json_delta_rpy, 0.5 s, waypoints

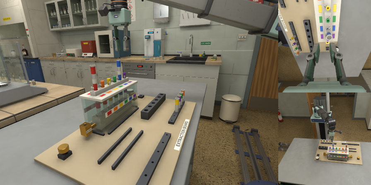R 809 353 1172, 0 0 -100, 100 1 0, 26. Base. Camera 457 888 1193, 44 -84 -32, -89 -45 -3

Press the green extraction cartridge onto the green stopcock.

{"arm": {"position": {"x": -151.0, "y": -108.0, "z": -114.1}, "rotation": {"roll": -0.1, "pitch": 0.0, "yaw": 0.0}, "grip": 0.31}, "base": {"forward": 0.0, "left": -0.2, "turn_left": 0.0}}
